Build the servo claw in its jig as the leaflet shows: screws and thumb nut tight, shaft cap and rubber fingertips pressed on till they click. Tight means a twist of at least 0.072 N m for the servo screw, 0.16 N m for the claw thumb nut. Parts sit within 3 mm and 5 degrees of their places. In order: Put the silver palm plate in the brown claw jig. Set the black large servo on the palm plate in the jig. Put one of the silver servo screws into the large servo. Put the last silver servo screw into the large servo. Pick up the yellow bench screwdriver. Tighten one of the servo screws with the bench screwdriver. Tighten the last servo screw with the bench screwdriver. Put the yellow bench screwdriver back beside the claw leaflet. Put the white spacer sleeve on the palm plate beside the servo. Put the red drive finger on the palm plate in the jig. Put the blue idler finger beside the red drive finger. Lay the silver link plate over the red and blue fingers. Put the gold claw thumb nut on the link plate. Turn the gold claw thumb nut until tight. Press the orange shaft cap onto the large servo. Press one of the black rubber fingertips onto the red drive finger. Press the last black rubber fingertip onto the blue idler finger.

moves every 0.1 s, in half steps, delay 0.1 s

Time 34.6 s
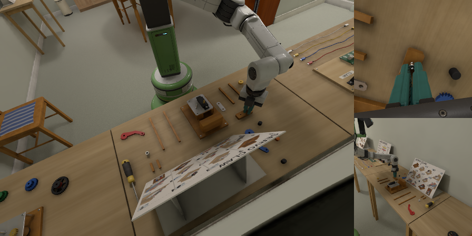C554 R560658362500600500582500443008e546577441

R483452507500516500500e511478517
R468448514500534500500e513474523
R449458521500556500500e512476528
R435472529501574502500e509480532
R424482531501582502500e507484529
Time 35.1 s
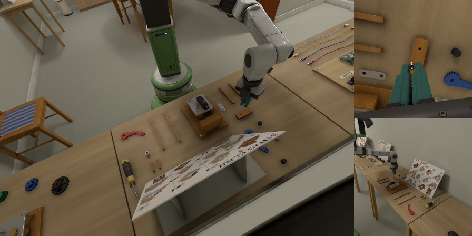C554 R552646366500600500561499421008e549571448

R423486532501582502500e507484524
R423488532501582502500e506482520
R424488531501582502500e505482516
R424488531500582500500e507478510
R424488531500580500500
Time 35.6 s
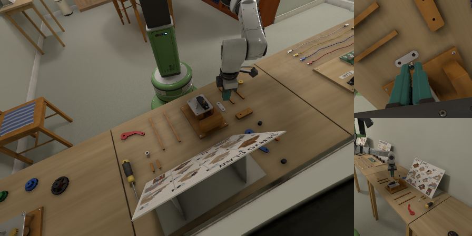C554 R532643374500600500489500401008e551566453

R424488531501580502500
R424488531501582502500
R426492530500580500500
R431498529498576501500
R443512523501562502500
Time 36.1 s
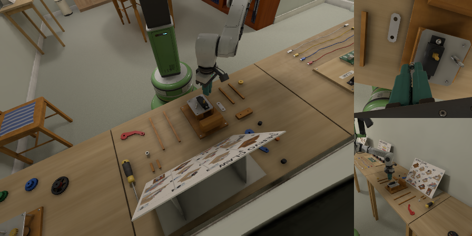C554 R514640381500600500430500429008e552562452

R459524518501544502500
R477526508500524500500
R491520504
R498510501
hold
